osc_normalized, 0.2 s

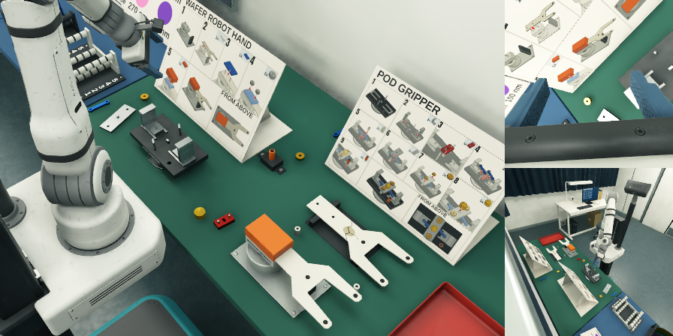R 412 251 279, 54 8 -84, -57 -70 -43, 87. Base. Camera -131 -737 1142, 42 49 -76, 75 -66 0

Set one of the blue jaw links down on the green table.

[0.109, -0.086, 0.090, 0.125, -0.011, -0.311, -0.57, 0.000, 0.000, 0.000]
